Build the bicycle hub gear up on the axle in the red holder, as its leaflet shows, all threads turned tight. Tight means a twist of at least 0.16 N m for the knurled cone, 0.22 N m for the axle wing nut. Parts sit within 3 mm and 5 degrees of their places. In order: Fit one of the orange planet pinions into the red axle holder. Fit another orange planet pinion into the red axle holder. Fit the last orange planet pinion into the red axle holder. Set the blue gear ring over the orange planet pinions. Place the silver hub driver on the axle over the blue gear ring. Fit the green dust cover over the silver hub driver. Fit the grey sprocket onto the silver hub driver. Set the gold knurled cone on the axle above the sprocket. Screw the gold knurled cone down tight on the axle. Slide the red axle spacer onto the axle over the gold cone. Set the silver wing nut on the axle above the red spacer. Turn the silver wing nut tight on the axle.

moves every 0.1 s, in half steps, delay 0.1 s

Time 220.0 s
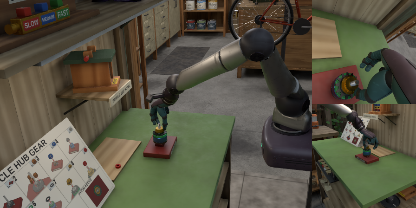C523 R490664577500600500448500586047t513515624i524577625m506577625r490540566l478539560e568567509

R471498469
R459498484t507501500
R458498498t509504500
R472498489t508507500
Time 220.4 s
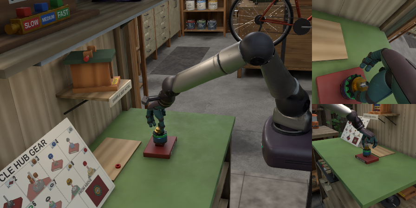C523 R486664572500600500448500586051t510511624i524577625m506577625r490540566l478539560e567569507

R500500474t505509500
R547498491t501506500
R582498522t498501500
R576498537t496498500
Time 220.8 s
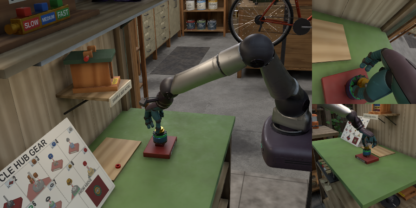C523 R484664569500600500448500586044t519518624i524577625m506577625r490540566l478539560e567570505

R546500525
hold
R506500502
hold
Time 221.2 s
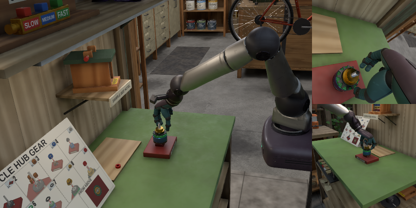C523 R493664574499600500448500586046t515517624i524577625m506577625r490540566l478539560e572566507

hold
hold
R484498517
R470498527
R469498513
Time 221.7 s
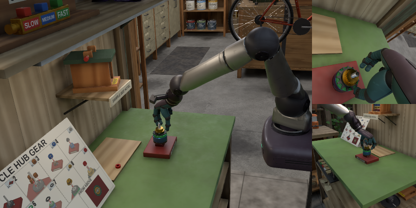C523 R492664575500600500449500586046t515517624i524577625m506577625r490540566l478539560e571566507

R480500485
R480498468
R471498469t505502500
R461498484t507502501
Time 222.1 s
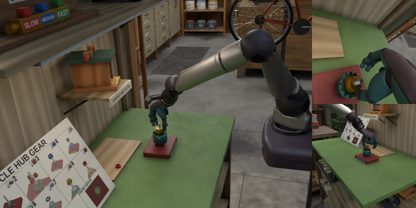C523 R489664575500600500448500586047t510515624i524577625m506577625r490540566l478539560e568568508

R458498498t509505501
R472498489t508508500
R500498474t504510499
R547498491t501507499
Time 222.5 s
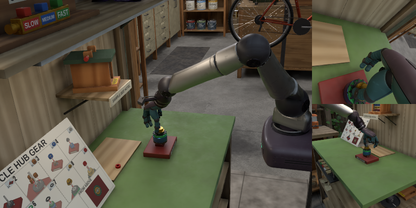C523 R483664572500600500448500586048t518514625i524577625m506577625r490540566l478539560e565571507

R579498523t498501500
R559498552t497498500
R516500552t496497500
R485500520
